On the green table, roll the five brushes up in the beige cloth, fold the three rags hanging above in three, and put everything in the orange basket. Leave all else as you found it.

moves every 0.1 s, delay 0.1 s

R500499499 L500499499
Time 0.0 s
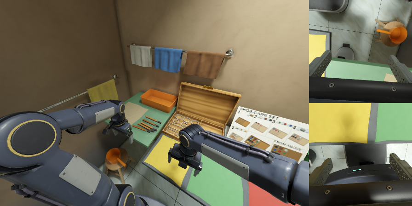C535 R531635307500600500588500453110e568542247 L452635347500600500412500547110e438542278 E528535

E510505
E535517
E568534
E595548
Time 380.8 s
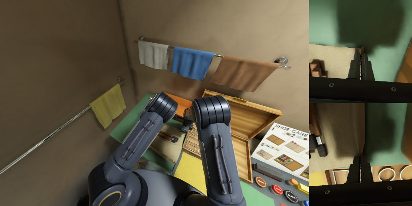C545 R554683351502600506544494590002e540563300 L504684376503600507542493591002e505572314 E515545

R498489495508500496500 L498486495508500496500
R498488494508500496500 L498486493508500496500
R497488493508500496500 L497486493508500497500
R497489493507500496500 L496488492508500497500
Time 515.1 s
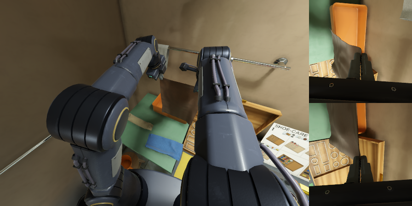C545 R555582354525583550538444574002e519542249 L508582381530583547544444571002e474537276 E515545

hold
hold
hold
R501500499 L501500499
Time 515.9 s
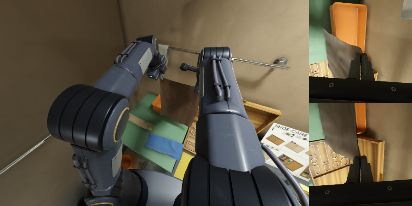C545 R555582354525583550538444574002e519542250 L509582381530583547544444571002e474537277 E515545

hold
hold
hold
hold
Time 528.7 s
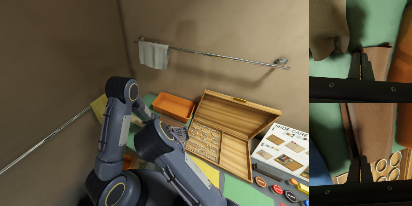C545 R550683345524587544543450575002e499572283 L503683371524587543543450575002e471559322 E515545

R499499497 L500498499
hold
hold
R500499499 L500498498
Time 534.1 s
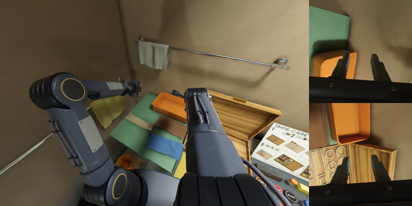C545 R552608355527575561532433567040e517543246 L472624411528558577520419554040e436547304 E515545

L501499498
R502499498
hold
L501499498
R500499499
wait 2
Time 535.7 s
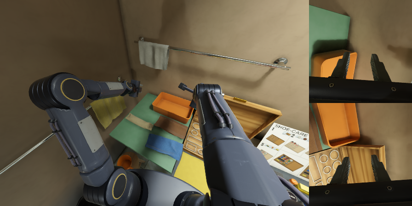C545 R556597355525568569541428557040e523540240 L472624411528558577520419554040e436547304 E515545

R522465496512505509500
R525464494513506511500
R526465493513505512500
R525466492513504512500
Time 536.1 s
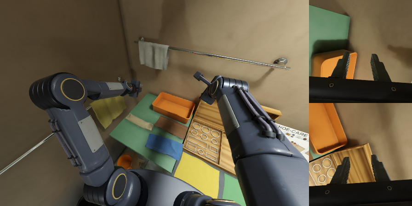C545 R565582354521559578554427541040e530538234 L472625411528558577520419554040e436547304 E515545

R520470491512502511500
R512476491510500510500
R507482492509498510500e531499482
R506485494508498509500e534500484
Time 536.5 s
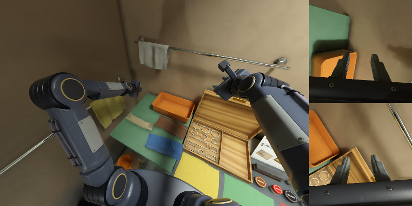C545 R573570351515548587567431527040e542536225 L472625411528558577520419554040e436547304 E515545

R507489497507498508500e533501488
R508491499507497508500e533502492
R508495501506497508500e534503495
R508499504505497507500e534503499
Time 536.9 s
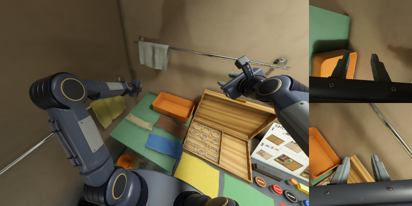C545 R576565350506540592575438522040e556537220 L472625411528558577520419554040e436547304 E515545

R506504507504497507500e533503504
R504509510502497507500e532504508
R501514513501497506500e531504513
R498519515500496505500e528504517
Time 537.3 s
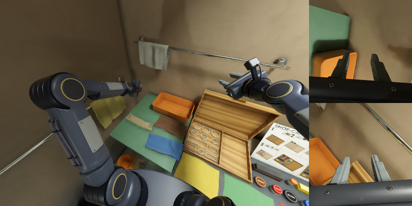C545 R579566353497535594580445523040e570538221 L472624411528558577520419554040e436547304 E515545

R493524517499496504500e524503522
R489528518497496503500
R485531519496496501500
R482532519496496500500e511502531
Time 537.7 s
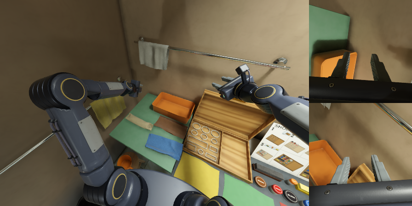C545 R576576361490536593582451528040e580539230 L472624411528558577520419554040e436547304 E515545

R478533518496495498500e504501532
R472536517495495496500e498500535
R472537516495495495500e493499535
R472533513496495494500
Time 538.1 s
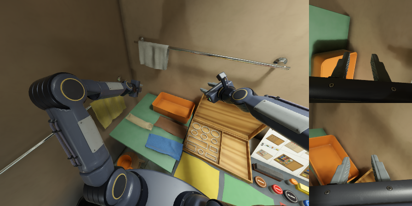C545 R567591369485543589579451537040e583540243 L472624411528558577520418554040e436547304 E515545

R472533511496495492500
R473531509497496490500
R475529507497496489500
R479525505498496488500
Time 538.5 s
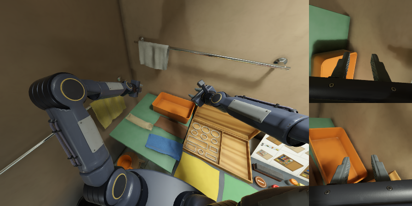C545 R556606375484550585570445545040e576539256 L472625411528558577520419554040e436547304 E515545

R482522504499497487500
R485518503499497487500
R486513502500497486500
R488508501502498486500
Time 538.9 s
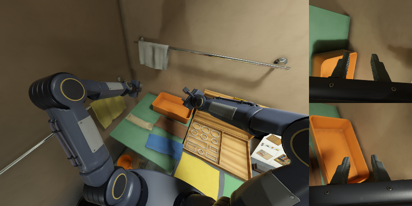C545 R548615377489554583556434550040e563539264 L472625411528558577520419554040e436547304 E515545

R489502501503498486500
R491498501504498486500
R492494501505498486500
R491491500505498487500
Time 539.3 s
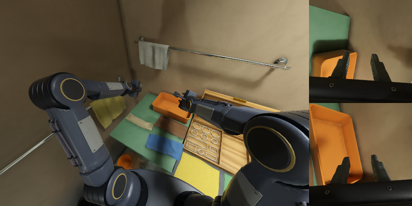C545 R543617378498552585539422549040e547539265 L472625411528558577520419554040e436547304 E515545

R492487500505498488500
R492485499505498489500
R492483499506498490500
R493483499506498491500
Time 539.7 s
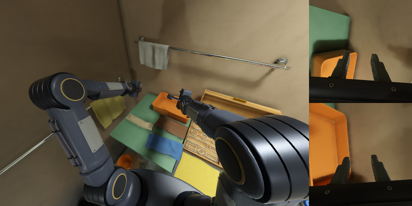C545 R539612379504546589523413544040e534540262 L472625411528558577520419554040e436547304 E515545

R494483498506499492500
R494483498506499492500
R494484497505499493500
R495487497504499495500
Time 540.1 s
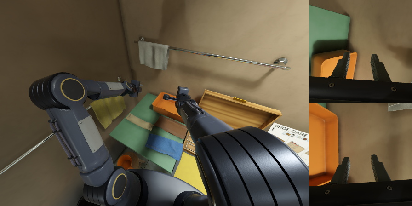C545 R536605379507537593510407536040e525542258 L472625411528558577520419554040e436547304 E515545

R496488498504499496500
R497491498503499497500
R498493498502500498500
hold
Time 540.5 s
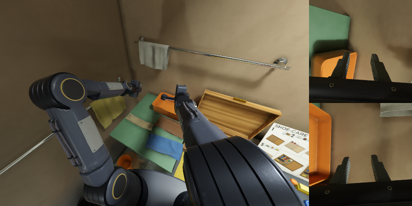C545 R534601378508532594503405532040e521542255 L472625411528558577520419554040e436547304 E515545

hold
hold
R495504508504499500500 L500494506505500498500
R488509518507497500500 L498488513511500496500
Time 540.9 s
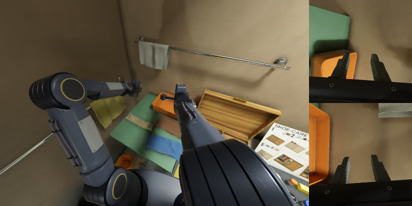C545 R534600378508531595503405531040e520543255 L472625411528558577520419554040e436547304 E515545

R484512523508497500500 L495486518514501495500
R484510523509497500500 L497484518515501494500
R484509522509497500500 L498483517515501494500
R486509522509497500500 L499483517516501494500
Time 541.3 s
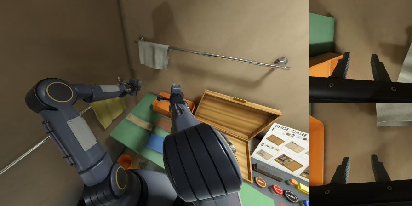C545 R528604387505520598502402520040e515549265 L471620418532542585514409539040e421555308 E515545

R487508521510497500500 L499485517516501494500
R487507521510496500500 L498486517515501494500
R488505520509496500500 L499487516515501494500
R489503519509497500500 L500489515515501494500
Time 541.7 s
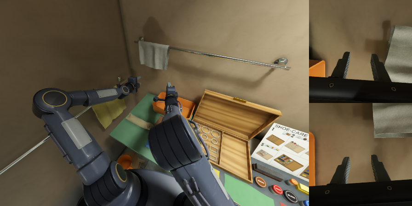C545 R521608397500507600501400507040e509558276 L470614426535519592507402518040e409569313 E515545

R490502518509497500500 L500491514516501494500e479552517
R491500518509497499500 L499492513515501494500e482555516
R493498518512500499500 L500493513515501494500e486559516
R494496517514504499500 L501494513515502494500e492562516
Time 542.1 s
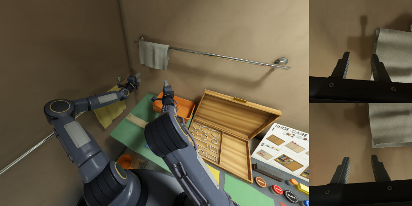C545 R517609406496494600500400494040e506567285 L469610433537496593498400496040e400589320 E515545

R494496516516506499500 L501495513515502494500
R495495514516507499500 L500496512515502493500
R497495513516507499500 L501495511515503493500
R497495514516507499500 L501496511515503494500
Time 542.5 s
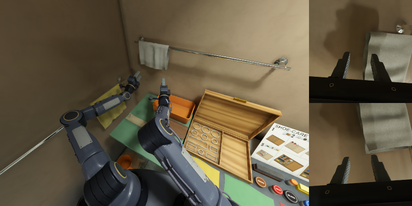C545 R514608413502472596498404472040e499582292 L469608439538473588489404475040e399614325 E515545

R497496513516507499500 L502496511514502494500
R497496512516507499500 L503496510514502494500
R499496511516507499500 L503495509515502494500
R499496510515507499500 L503496509515503494500
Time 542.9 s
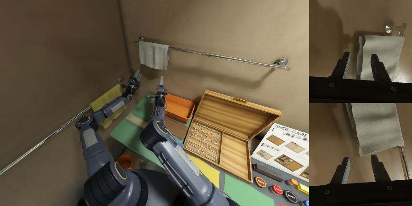C545 R512607419511451586492413452040e500598300 L469607444537452580479412457040e406628331 E515545

R500497506510505499500 L503497505510502496500
hold
Le502504501
hold
